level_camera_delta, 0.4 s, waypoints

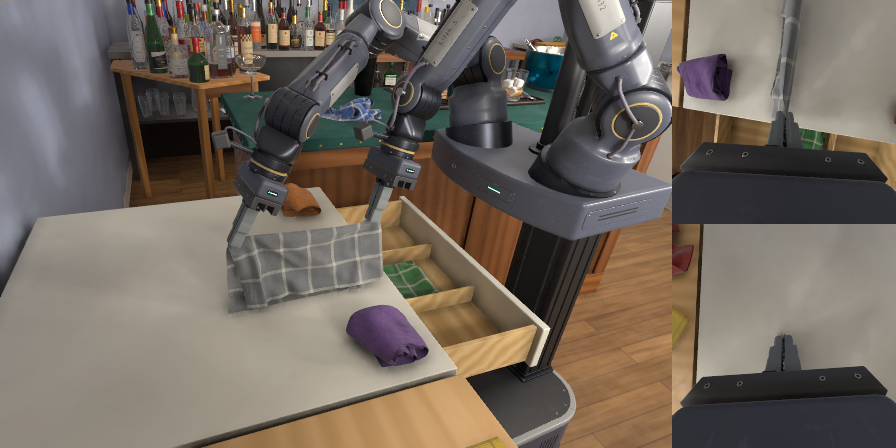R -151 386 623, -41 88 -26, -43 7 90, 2. L 87 387 726, -27 94 -20, -41 8 91, 2. Base. Camera 1301, 2 49 87, 100 -4 0

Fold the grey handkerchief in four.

R486527532493495495498 L486527532494498493499 B500500500
